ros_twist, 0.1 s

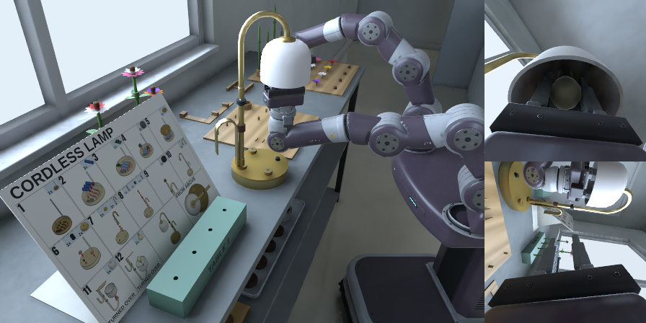R 545 -221 1017, 42 91 -6, -26 18 95, 27. L 531 8 1124, 0 0 100, -97 -24 0, 44. Base. Camera 637 920 1421, 0 -84 -55, -100 0 0

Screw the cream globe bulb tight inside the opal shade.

right_twist: {linear: {x: 0.000, y: 0.000, z: 0.000}, angular: {x: 0.00, y: 0.00, z: 0.00}}
right_gripper: {position: 0.027}
left_twist: {linear: {x: 0.004, y: 0.010, z: 0.001}, angular: {x: 0.00, y: 0.00, z: 2.03}}
left_gripper: {position: 0.041}
cmd_vel: {linear: {x: 0.000, y: 0.000}, angular: {z: 0.00}}
